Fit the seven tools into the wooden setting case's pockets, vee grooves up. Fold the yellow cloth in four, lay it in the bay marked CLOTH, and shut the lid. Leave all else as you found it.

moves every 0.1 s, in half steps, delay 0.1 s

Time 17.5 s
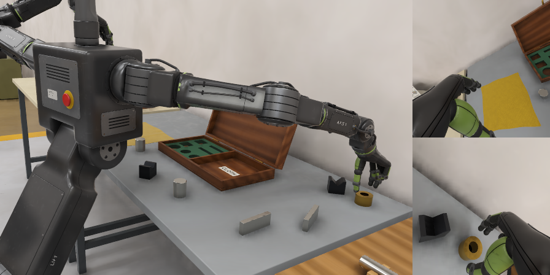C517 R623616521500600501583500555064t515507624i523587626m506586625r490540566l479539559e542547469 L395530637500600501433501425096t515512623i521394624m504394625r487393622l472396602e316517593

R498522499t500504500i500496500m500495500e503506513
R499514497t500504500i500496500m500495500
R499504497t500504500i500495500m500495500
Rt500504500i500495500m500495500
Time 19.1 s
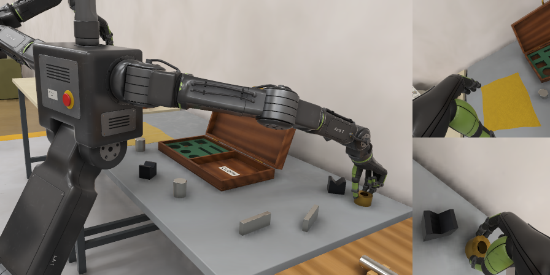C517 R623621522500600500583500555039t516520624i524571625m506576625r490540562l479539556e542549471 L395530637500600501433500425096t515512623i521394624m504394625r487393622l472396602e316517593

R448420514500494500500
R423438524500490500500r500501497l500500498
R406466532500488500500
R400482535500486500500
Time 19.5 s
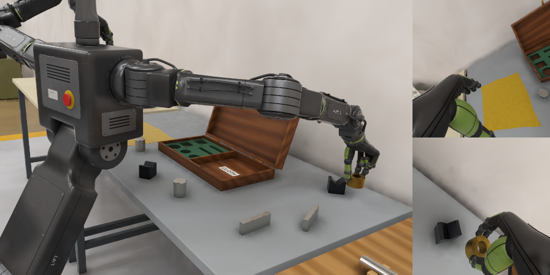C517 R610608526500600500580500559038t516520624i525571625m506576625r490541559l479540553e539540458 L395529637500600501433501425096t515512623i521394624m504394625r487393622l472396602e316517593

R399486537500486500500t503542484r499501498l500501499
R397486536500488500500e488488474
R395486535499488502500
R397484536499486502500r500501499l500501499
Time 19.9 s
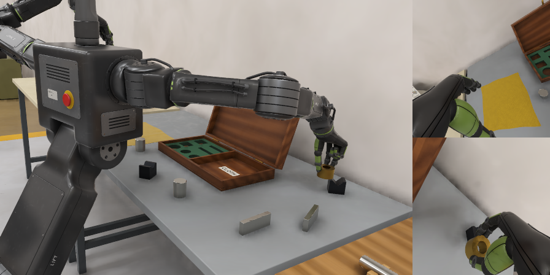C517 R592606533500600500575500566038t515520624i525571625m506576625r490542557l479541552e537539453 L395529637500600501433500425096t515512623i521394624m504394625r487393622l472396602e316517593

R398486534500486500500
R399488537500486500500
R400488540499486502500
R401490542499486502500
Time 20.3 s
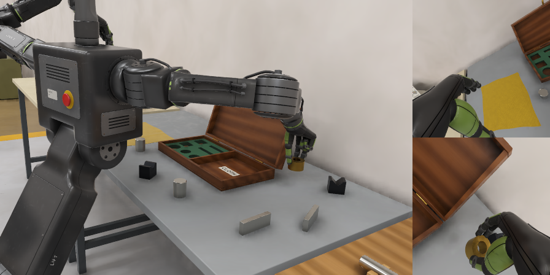C517 R567603543500600500567500574038t515520624i525571625m506576625r490542556l478542551e537538452 L395529637500600501433501425096t515512623i521394624m504394625r487393622l472396602e316517593

R404490546502488501500e511490532
R404490549502488501500
R406490549500486500500
R405492551500486500500
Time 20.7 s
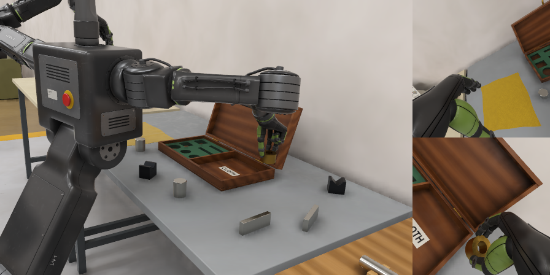C517 R549602552500600500561500579038t515520624i525571625m506576625r490542556l478542551e539537458 L395530637500600501433501425096t515512623i521394624m504394625r487393622l472396602e316517593

R408494555500486500500
R411494558500486500500e512490584
R413496559499486502500e507486593
R413496562500488500500e503492597
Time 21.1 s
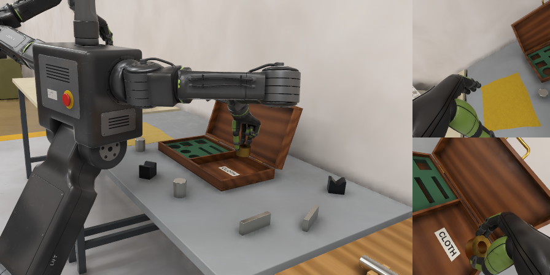C517 R528601566500600500551500586038t515520624i525571625m506576625r490542556l478542551e543535478 L394530637500600501433500425096t515512623i521394624m504394625r487393622l472396602e316517593

R414496565502488501500e496498598
R416500566500486500500e488502601
R421498566500486500500e482502598
R421496568502486501500t505542483r500501500e473502600
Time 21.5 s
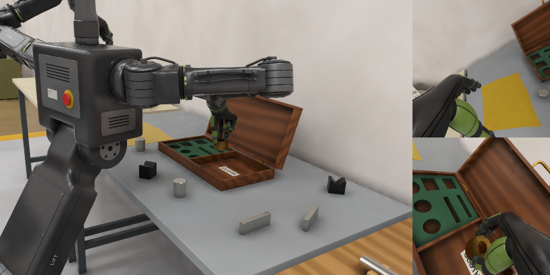C517 R510602581500600499542501591038t515520624i525571625m506576625r490542556l478542551e541536500 L394530637500600500433500425096t515512623i521394624m504394625r487393622l472396602e316518593

R422498571502488501500e466502599
R423504569500488500500e462504595
R425498570503486499500
R425500570503486499500
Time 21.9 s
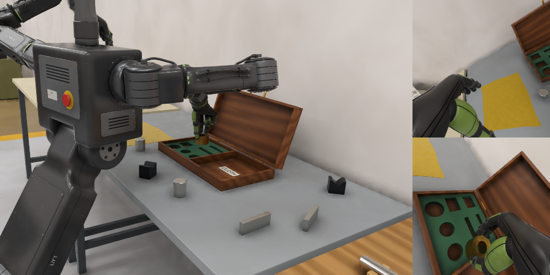C517 R495603595500600499535501594038t515520624i525571625m506576625r490543556l478542551e536536516 L394530637500600501433500425096t515512623i521394624m504394625r487393622l472396602e316517593

R423500569500488500500
R423500569500488500500e438504579
R427502566502488501500e438504570
R444516550502490501500
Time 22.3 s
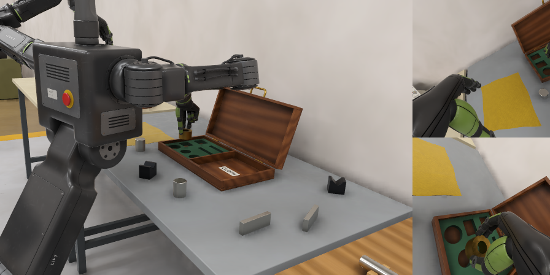C517 R479604612500600499525501597038t515520624i525571625m506576625r490543556l478542551e525538534 L394530637500600501433501425096t515512623i521394624m504394625r487393622l472396602e316517593

R464528531503494499500
R488534512
R498528499
R502514496
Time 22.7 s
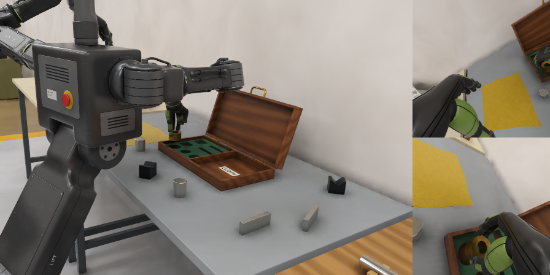C517 R470610621500600499520501598038t515520624i525571625m506576625r490543556l478542551e517543542 L394530637500600501433501425096t515512623i521394624m504394625r487393622l472396602e316517593

hold
hold
hold
hold
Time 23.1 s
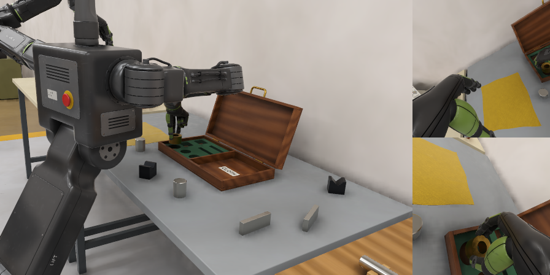C517 R471612621500600500521500598038t515520624i525571625m506576625r490543556l478542551e517544542 L394530637500600501433501425096t515512623i521394624m504394625r487393622l472396602e316517593

hold
R503496495
R504496493
hold
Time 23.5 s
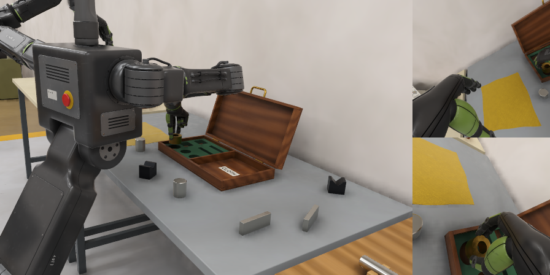C517 R471612620500600500521500598038t515520624i525571625m506576625r490543556l478542551e517544542 L394530637500600501433501425096t515512623i521394624m504394625r487393622l472396602e316517593

hold
hold
R497502496499500497500
R494510495
R493512492499498497500
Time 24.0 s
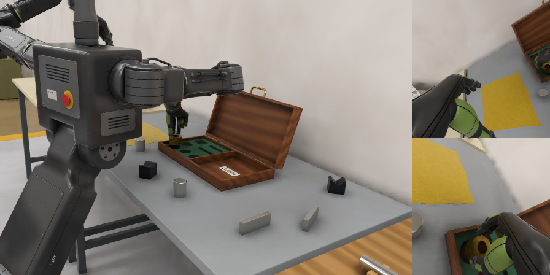C517 R471613620501600499521500598038t515520624i525571625m506576625r490543556l478542551e517545542 L394530637500600501433501425096t515512623i521394624m504394625r487393622l472396602e316517593

R495510493499500497500
hold
R499498497501500498500
R502498496
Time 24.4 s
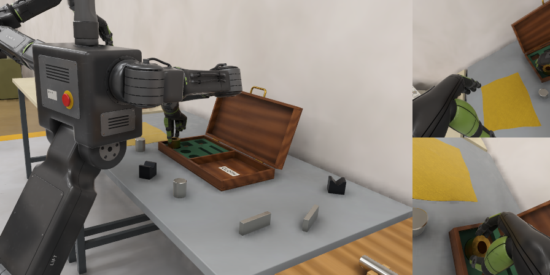C517 R470616619503600499521501598038t515520624i525571625m506576625r490543556l478542551e516546543 L394530637500600501433501425096t515512623i521394624m504394625r487393622l472396602e316517593

R502500496
R502502496
R499504497
R499504497
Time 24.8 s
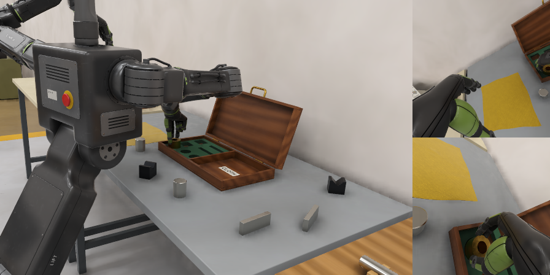C517 R470617619503600499520500598038t515520624i525571625m506576625r490543556l478542551e516547543 L394530637500600501433501425096t515512623i521394624m504394625r487393622l472396602e316517593

hold
hold
R499496497
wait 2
R502500496
R502506496
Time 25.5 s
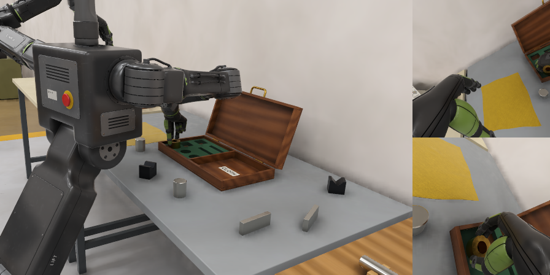C517 R470618619503600499520500598038t515520624i525571625m506576625r490543556l478542551e516548543 L394530637500600501433501425096t515512623i521394624m504394625r487393622l472396602e316517593

R501510498e493502505
R499510497t503533490i497483496m500483495
Rt501512498i499494499m500494499
Rt500499500i500501500m500501500
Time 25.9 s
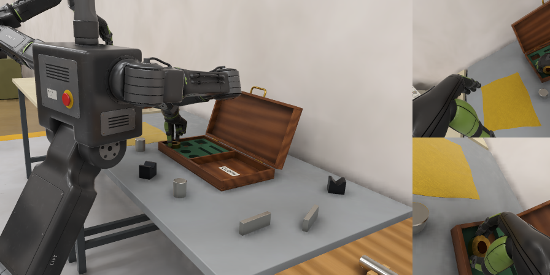C517 R470620619503600499520500598039t515520624i524571625m506576625r490543556l478542551e515548543 L394530637500600501433501425096t515512623i521394624m504394625r487393622l472396602e316517593

Rt500497500i501503500m500503500
Rt501495500i500505500m500505500
Rt501487500i500511500m500511500r500498503l500499504
Rt501486500i499509500r500497504l500499503
